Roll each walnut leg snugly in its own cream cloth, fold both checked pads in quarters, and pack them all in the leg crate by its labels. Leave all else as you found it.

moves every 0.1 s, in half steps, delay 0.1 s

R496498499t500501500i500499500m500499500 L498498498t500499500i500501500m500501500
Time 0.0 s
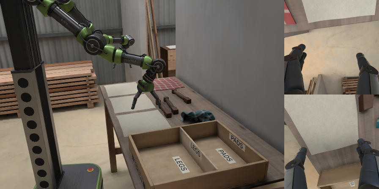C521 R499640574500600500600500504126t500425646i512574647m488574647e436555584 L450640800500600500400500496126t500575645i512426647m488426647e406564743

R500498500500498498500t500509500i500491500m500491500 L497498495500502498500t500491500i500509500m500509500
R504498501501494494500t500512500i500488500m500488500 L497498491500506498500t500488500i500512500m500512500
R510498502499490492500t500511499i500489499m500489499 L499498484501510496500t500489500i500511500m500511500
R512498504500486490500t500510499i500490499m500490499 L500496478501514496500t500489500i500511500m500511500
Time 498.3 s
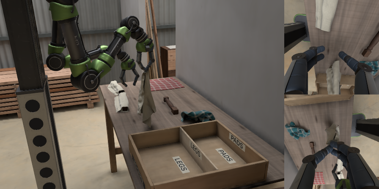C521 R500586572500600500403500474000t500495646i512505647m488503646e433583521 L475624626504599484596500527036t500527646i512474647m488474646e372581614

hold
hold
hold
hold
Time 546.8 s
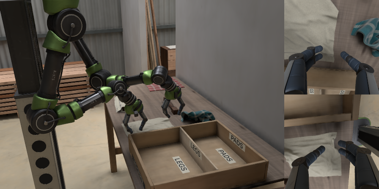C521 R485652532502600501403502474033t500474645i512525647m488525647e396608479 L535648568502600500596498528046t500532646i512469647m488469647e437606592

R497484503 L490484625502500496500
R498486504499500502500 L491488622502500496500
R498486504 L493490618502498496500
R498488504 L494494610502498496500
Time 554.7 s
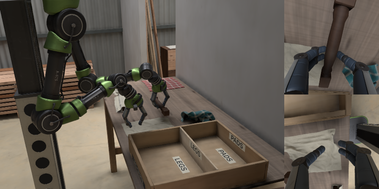C521 R485645534500600500403500478033t500474645i512525647m488525647e400610480 L520653605505600502593494536025t500520645i512479647m488476646e416614605

L480498427500498500500
L477498428
L477498428500498500500
L477498430497498501500
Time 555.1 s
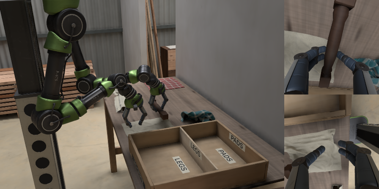C521 R485645534500600500403500478033t500474645i512525647m488525647e400610480 L517653593505600503593494537025t500520645i512479647m488476646e415614603

L479498431
L478498433500498500500
L475500434500496500500
L473502435
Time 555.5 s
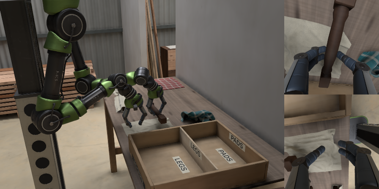C521 R485645534500600500403500478033t500474645i512525647m488525647e400610480 L513653581505600502592495539025t500520645i512479647m488476646e414614601

L469510433
L466520434
L467528439
L472532452500498500500
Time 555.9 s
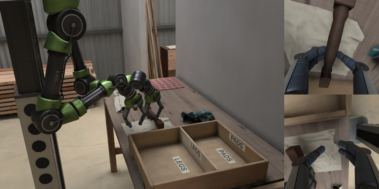C521 R485645534500600500403500478033t500474645i512525647m488525647e400610480 L509655570505600503592495540025t500520645i512479647m488476646e413614599

L479532466t500486495i500513495m500513496
L485530479
L489530489
L493528495
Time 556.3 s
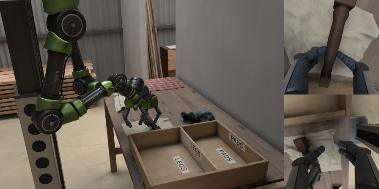C521 R485645534500600500403500478033t500474645i512525647m488525647e400610480 L505661564505600503591495541025t500520645i512479646m488476646e412615598

L496524498
L496520500
hold
L497504501
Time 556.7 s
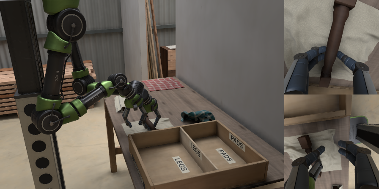C521 R485645534500600500403500478033t500474645i512525647m488525647e400610480 L505665564505600503591495541025t500520645i512479646m488476646e411615598

hold
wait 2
L498500499
hold
L498502499
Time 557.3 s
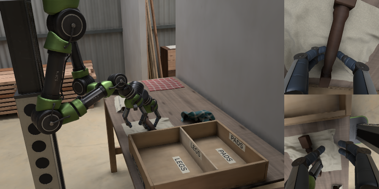C521 R485645534500600500403500478033t500474645i512525647m488525647e400610480 L505666564505600502591495541025t500520645i512479646m488476646e411615598

L497502501
hold
hold
hold
Lt500490497i500510497m500510498
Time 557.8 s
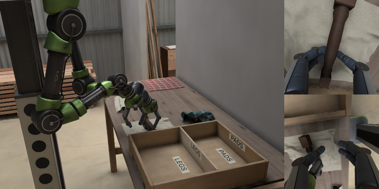C521 R485645534500600500403500478033t500474645i512525647m488525647e400610480 L505666564505600502591495541025t500520645i512479646m488476646e411615598

Lt500496499i500503499m500503499
Lt500501500i500499500m500499500
Lt500502500i500498500m500498500
Lt500503500i500497500m500497500
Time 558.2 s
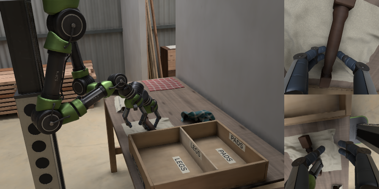C521 R485645534500600500403500478033t500474645i512525647m488525647e400610480 L505666564505600502591495541028t500522646i512478646m488475646e411615598

Lt500504500i500496500m500496500
Lt500507500i500494500m500495500
Li500496500m500498500
hold
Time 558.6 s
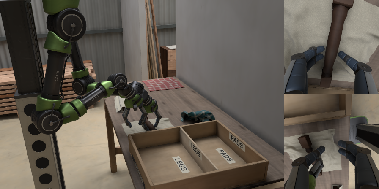C521 R485645534500600500403500478033t500474645i512525647m488525647e400610480 L505666564505600502591495541039t500528646i512473646m488471647e411615598

Li500499500
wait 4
R497500501 L498494499t500499500
R497502501500498500500 L498486499t500495499i500503500m500504500
R499506502 L498476499t500497500m500503500
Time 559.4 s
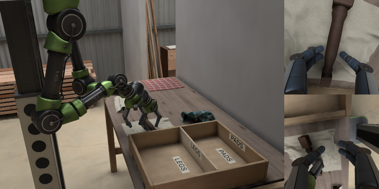C521 R485645534500600500403500477033t500474645i512525647m488525647e400610480 L505666564505600502591495541041t500529646i512471646m488471647e411615598

R501508503500496500500 L497468501500502500500t500496499
R502512505 L497464501t500491498i500507499m500507499
R502514505500496500500 L497464503500504500500t500498500i500502500m500502500
R502514505 L489470506499504502500t500494499i500506499m500506499
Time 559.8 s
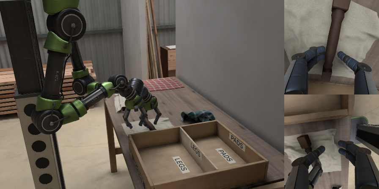C521 R485647534500600500403500476033t500474645i512525647m488525647e400610480 L505661564505600502592495540029t500522644i512477646m488476646e411615598

R500516504 L478476511499504502500t500504501i500498500m500499500
R500516506500498500500 L465480518498504504500t500504501
R500516506 L453484524498504504500i500497501
R501516507500496500500 L444486527498506504500
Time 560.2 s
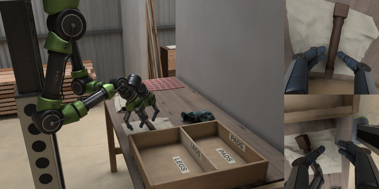C521 R486650535500600500403500474033t500474645i512525647m488525647e400610481 L501657566503600502593496538031t500524645i512476646m488477646e409615600

R501516507 L439490527
R502518505 L443494524499504502500
R502516505501498498500 L446496521499504502500
R500516504 L449500518499504502500
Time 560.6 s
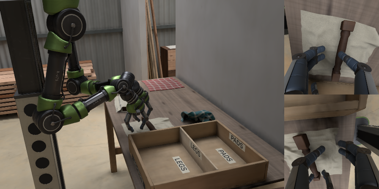C521 R486653536499600500404500473033t500474645i512525647m488525647e401610481 L492655570502600501594498535033t500525645i512475647m488476646e401616604

R500518504500496500500 L450504516499504502500
R500518506 L448508516
R501516507 L449510514499502502500
R501516507498498499500 L452512513499502502500
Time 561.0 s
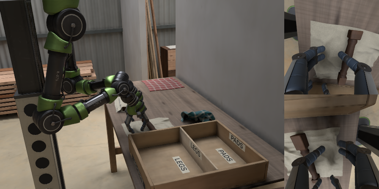C521 R487656537500600500404500471033t500474645i512525647m488525647e401611481 L484656573501600501594499533033t500525645i512475647m488476646e394616609

R502516505 L454514512499502502500
R502514505501496498500 L457516510499502502500
R500512504 L462514508
R499510502 L470512505500502500500
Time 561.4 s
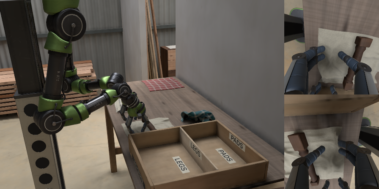C521 R487659538500600500405500470033t500474645i512525647m488525647e402611481 L476659575500600500595500532033t500525645i512475647m488476646e387615613

R499506502 L479510504500502500500
L488506502
L493502501
hold
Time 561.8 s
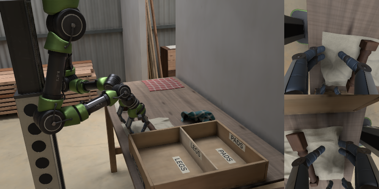C521 R487660538500600500405500469033t500474645i512525647m488525647e402611481 L473660575500600500595500531033t500525645i512475647m488476646e383615615

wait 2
R498504499 L498504499
R498508499 L498508499
R498514499500498500500 L498512499
R498518499 L498516499500502500500
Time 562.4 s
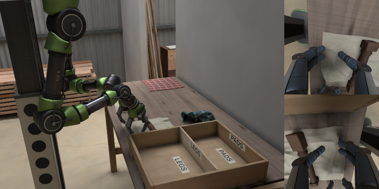C521 R487660538500600500405500469033t500474645i512525647m488525647e402611481 L473661575500600500595500531033t500525645i512475647m488476646e383615615

R498520499 L497520501
R498522499500498500500 L497522501
R498522499 L497520501500502500500
R498522499 L498520499
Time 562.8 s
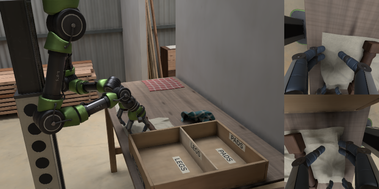C521 R487664538500600500405500468033t500474645i512525647m488525647e401611481 L472664575500600500595500530033t500525645i512475647m488476646e383614616

R497518501 L498518499
R497514501 L498514499
hold
hold
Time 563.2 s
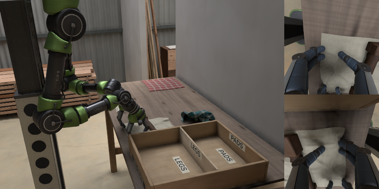C521 R487667538500600500405500468033t500474645i512525647m488525647e401611481 L472667575500600500595500530033t500525645i512475647m488476646e382614616

R500500500
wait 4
R500502500
hold
hold
Rm500499500 L500500500
L500502500
L500504500
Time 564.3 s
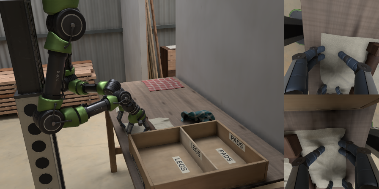C521 R487667538500600500405500468033t500474645i512525647m488525646e401611481 L472667575500600500595500530033t500525645i512475647m488476646e382614616

hold
L500506500
hold
R500502500 L500504500
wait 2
Rt500505500i500495500m500495500 Lt500496500i500505500m500504500
hold
R502502501t500505500i500495500 L500504500t500496500
R501502503t500505500i500495500m500496500 L500504500t500496500i500504500m500504500
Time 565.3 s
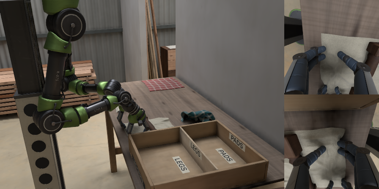C521 R487667538500600500405500468027t500478645i512521647m488521646e401611481 L472668575500600500595500530028t500523645i512478646m488478646e383614616

R501502503t500505500i500495500m500496500 L503504499t500496500i500504500
R501502503t500505500i500495500m500496500 Lt500496500m500504500
R501502503t500505500i500495500m500496500 Lt500496501i500504501m500504501
R501502503t500505500i500495500m500496500 L500504500t500496501i500504501
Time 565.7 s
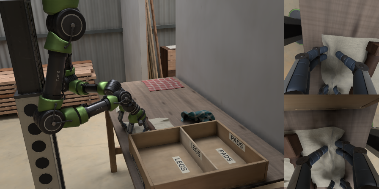C521 R488667539500600500405500468016t500483645i512516646m488517646e402611481 L473668575500600500595500530019t500518645i512483646m488482646e383614615

R501504503t500505500i500495500m500496500 L501504498t500496500i500504500m500504500
Rt500505500i500495500m500496500 Lt500494500i500505500m500505500
Rt500505500i500495500m500496500 L500504500t500494500i500505500m500505500
R500502500t500505500i500495500m500496500 L500504500t500495500i500505500m500505500
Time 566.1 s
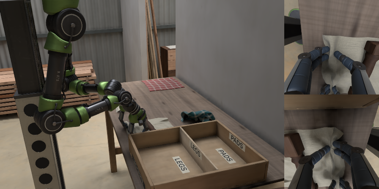C521 R488667539500600500405500468005t500489645i512510646m488512646e402611482 L473668575500600500595500530010t500514645i512487646m488487646e383615615

Rt500505500i500495500m500496500 Lt500495500i500505500m500505500
Rt500505500i500495500m500496501 Lt500495500i500505500m500505500
Rt500505500i500495500m500496501 Lt500495500i500505500m500505500
Ri500494499m500496500 Lt500499500i500506500m500505500
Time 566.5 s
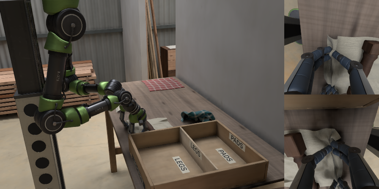C521 R488667539500600500405500468000t500493646i512506647m488508646e402611482 L474667575500600500595500530000t500509646i512492647m488492647e384615615

Rt500501499i500494499m500494500 Lt500500499i500506499m500506499
Ri500497499m500494500 Li500506499m500506499
Rt500505498i500496498m500498499 Lt500494498i500503498m500503498
R500504500t500509497i500494498m500497498 L499504502t500490497i500504498m500504498
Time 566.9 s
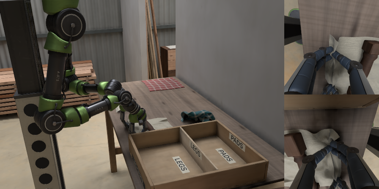C521 R488667539500600500405500468000t500492647i512504648m488505648e402611482 L474667575500600500595500530000t500509646i512496647m488496647e384615615

R500502500499500502500t500511496i500493497m500495497 L501502503
R500498500 L499498502499500502500
R500494500 L501494503498500504500
R502488501498500504500 L503488503498500506500i500506497m500506497
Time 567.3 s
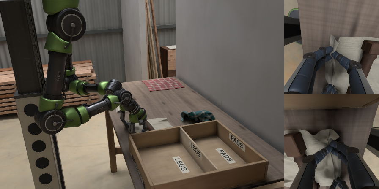C521 R488667539500600500405500468000t500494647i512505648m488506647e402611482 L474667575500600500595500530000t500507646i512495647m488495647e384615615

R506482502498502506500 L506480502498498506500t500491496
R511476505496502509500 L511472505499498508500
R516470504495502511500 L517468505497500512500
R521468506495500513500 L520466508497500514500
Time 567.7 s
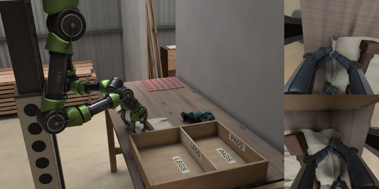C521 R489665540497600499405497468000t500495646i512503647m488506647e404612484 L475665575497600499595504530000t500507646i512495647m488495647e385615613

R526468506495500513500 L525466508497500514500
R525472508496500516500 L527468509497500514500
R525474508496502516500 L529470509497500514500
R525476508496502516500 L528472511494500515500
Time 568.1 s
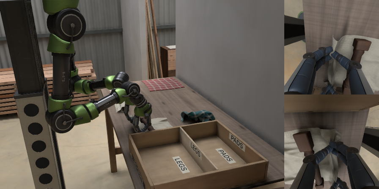C521 R493660541489599496406489469000t500495646i512503647m488506647e411614490 L479659577489599497595512530000t500507646i512495647m488495647e391616609

R527476509495502513500 L530476512494500515500
R527480509494500515500 L531480513496500516500
R527486509494500515500 L531488513497500514500
R529490508496502516500 L533492514497500514500
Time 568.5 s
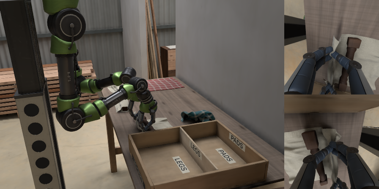C521 R497656542481598494407480470000t500495646i512503647m488506647e420616496 L484655579480598494593521530000t500507646i512495647m488495647e399616606

R531494508496502516500 L533496514496500516500
R532496511496502516500 L535496514494500515500
R534496512494500515500 L535498514494500515500
R534498512494500515500 L535500514496500516500
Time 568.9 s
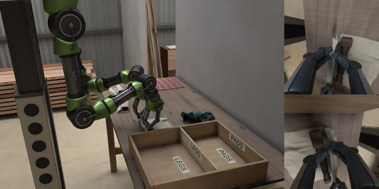C521 R502655543471595492409470472000t500495646i512503647m488506647e429616501 L489654581472595491591530529000t500507646i512495647m488495647e408615603

R533500509494500515500 L534502512496500516500
R531504508496500516500 L534506512496500516500
R529508508497500514500 L532510511495500513500
R527512509497500514500 L530514510495500513500
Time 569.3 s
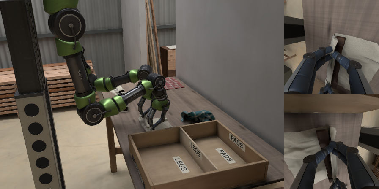C521 R508655545463592488412461473000t500495646i512503647m488506647e439615507 L495655583463592488588539528000t500507646i512495647m488495647e418614602

R525514508495500513500 L528516511495500513500
R521514506495500513500 L524516510497500514500
R519512506495500511500 L520514508497500512500
R516510504498500510500 L517512507496500509500
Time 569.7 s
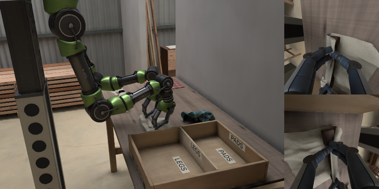C521 R512657546455588486416453474000t500495646i512503647m488506647e447613510 L500657585455588486584547527000t500507646i512495647m488495647e426612602

R513508505499500508500 L513510505497500507500
R509506504498500506500 L509508504498500506500
R506504502498500504500 L506506502
R502502501 L504502502499500502500
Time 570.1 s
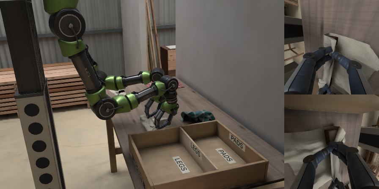C521 R515659547451586485418448475000t500495646i512503647m488506647e451612512 L503659585451585484581552526000t500507646i512495647m488495647e431610602

hold
hold
hold
hold
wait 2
